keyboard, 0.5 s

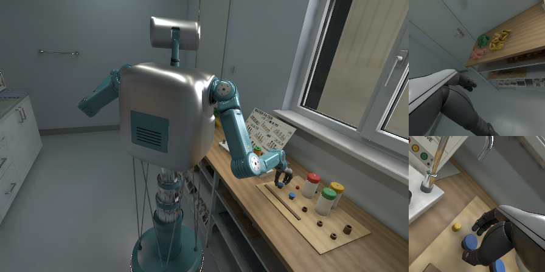R 483 699 940, 0 100 0, 92 0 39, 43, tips 15 18 125, 24 76 125, 7 76 126. L -449 460 1407, 0 100 0, -38 0 -92, 96, tips 15 12 123, 21 -106 124, 4 -106 125. Base. Camera 741, 4 43 90, 100 -8 0

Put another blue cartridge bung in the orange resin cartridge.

R> f5 x10 thumb 0 6 -1 index 0 -5 0 middle 0 -6 -1
